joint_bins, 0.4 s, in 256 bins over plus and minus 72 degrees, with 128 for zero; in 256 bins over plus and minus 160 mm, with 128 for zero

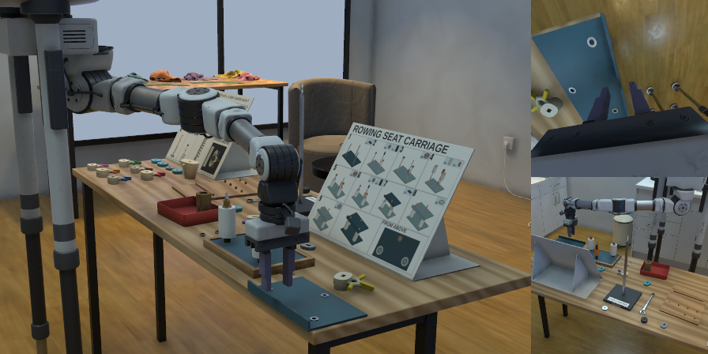R joints 61 88 102 39 82 82 -8, 361 -686 56, 0 1 -100, -100 2 0, 35. Torso joints 592. Base. Camera -299 -1731 539, 51 83 -23, 85 -52 0

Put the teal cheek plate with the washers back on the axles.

129 128 128 127 128 128 129 81 128 128 128 128
